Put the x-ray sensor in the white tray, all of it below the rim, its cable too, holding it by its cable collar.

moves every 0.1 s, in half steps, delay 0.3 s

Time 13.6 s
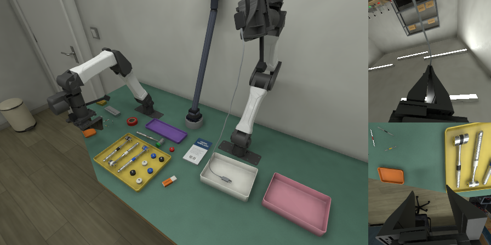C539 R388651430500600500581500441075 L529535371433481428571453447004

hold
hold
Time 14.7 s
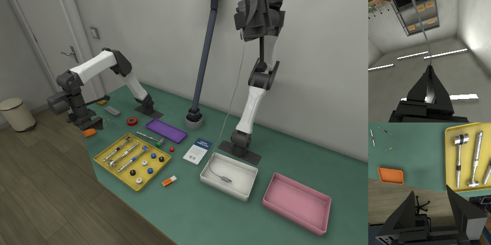C539 R388651430500600500581500441075 L529535371433481428571453447004

L556532472516464498500
L556534472517464500500
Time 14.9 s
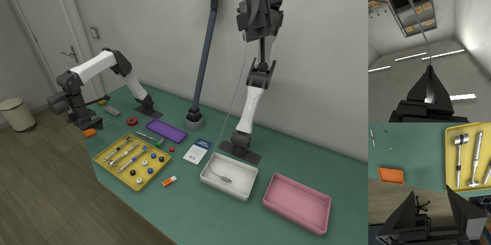C539 R388651430500600500581500441075 L533536369440483422575454452004

L556536475520464503500
L555538478520464503500
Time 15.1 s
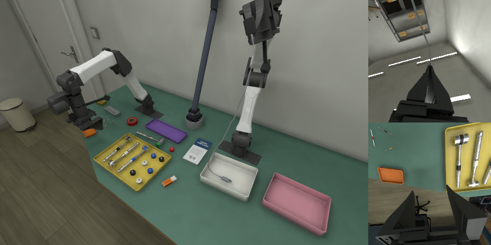C539 R388651430500600500581500441075 L538539366449487415579455459004

L556540482521462505500
L558540488520464508500
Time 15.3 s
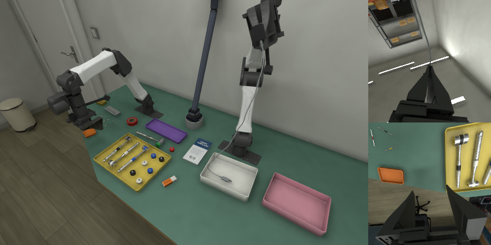C539 R388651430500600500581500441075 L543542363460492409584457467004

L557544494520464511500
L553544499521466512500
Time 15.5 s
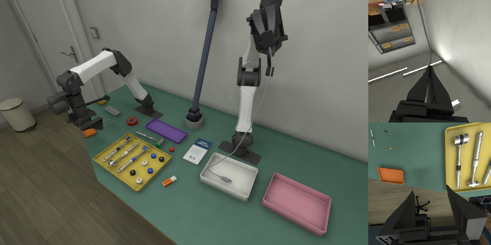C539 R388651430500600500581500441075 L549545361471497404588460474004

L541542503518472512500
L533534506515478511500
